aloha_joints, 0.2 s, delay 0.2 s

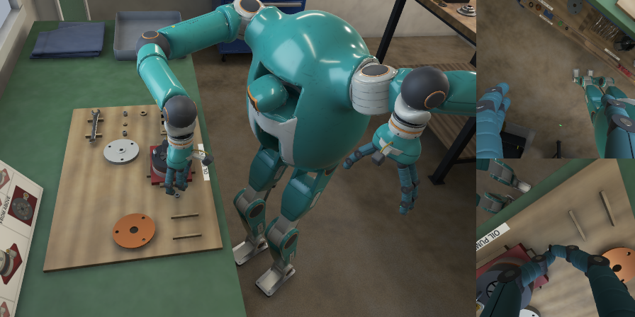R joints 94 28 -70 85 85 -93 43, 469 19 87, 2 -2 -100, 85 53 0, 8, tips 0 -9 145, 12 2 143, -12 31 147. L joints 95 128 -61 134 -57 96 -59, 233 399 265, 1 0 -100, 0 -100 0, 126, tips 0 75 145, 12 -74 147, -12 -74 147. Torso joints 471. Base. Camera 825 577 822, -51 -51 -69, -75 65 7
[1.655, 2.242, -1.063, 2.331, -1.000, 1.681, -1.023, 1.00, 0.000, 0.075, 0.145, 0.012, -0.074, 0.147, -0.012, -0.074, 0.147, 1.648, 0.487, -1.217, 1.476, 1.481, -1.621, 0.755, 0.07, 0.000, -0.009, 0.145, 0.012, 0.002, 0.143, -0.012, 0.031, 0.147, 0.471, 0.000, 0.000, 0.000]

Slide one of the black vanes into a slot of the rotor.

[1.655, 2.241, -1.062, 2.331, -1.001, 1.682, -1.021, 1.00, 0.000, 0.075, 0.145, 0.012, -0.074, 0.147, -0.012, -0.074, 0.147, 1.662, 0.707, -1.191, 1.703, 1.527, -1.669, 0.521, 0.00, 0.000, -0.005, 0.144, 0.012, -0.006, 0.138, -0.012, 0.031, 0.147, 0.471, 0.000, 0.000, 0.000]
